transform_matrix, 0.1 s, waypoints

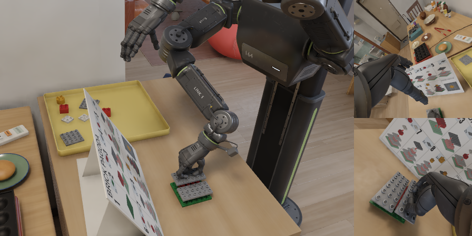R 486 90 45, 0 0 -100, 96 -26 0, 7, tips 14 25 90, 15 52 92, 6 36 57, -9 35 51, -18 33 47. L 565 -62 413, 0 0 -100, -100 0 0, 81, tips 13 10 103, 18 -89 104, 3 -90 105, -11 -90 102, -24 -88 86. Base. Camera 1047 652 828, -53 -61 -58, -79 61 8
right matrix: 0.262 0.965 0.000 0.486 0.965 -0.262 0.000 0.090 0.000 0.000 -1.000 0.045; gripper: 0.007; thumb: 0.014 0.025 0.090; index: 0.015 0.052 0.092; middle: 0.006 0.036 0.057; ring: -0.009 0.035 0.051; little: -0.018 0.033 0.047
left matrix: 0.001 -1.000 -0.002 0.565 -1.000 -0.001 0.001 -0.062 -0.001 0.002 -1.000 0.413; gripper: 0.081; thumb: 0.013 0.010 0.103; index: 0.018 -0.089 0.104; middle: 0.003 -0.090 0.105; ring: -0.011 -0.090 0.102; little: -0.024 -0.088 0.086
base: 0.000 0.000 0.000

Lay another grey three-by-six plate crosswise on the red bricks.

right matrix: 0.257 0.966 -0.004 0.484 0.966 -0.257 -0.002 0.090 -0.003 -0.003 -1.000 0.039; gripper: 0.003; thumb: 0.014 0.027 0.090; index: 0.015 0.049 0.091; middle: 0.005 0.036 0.057; little: -0.017 0.034 0.048
left matrix: 0.001 -1.000 -0.001 0.565 -1.000 -0.001 0.001 -0.062 -0.001 0.001 -1.000 0.412
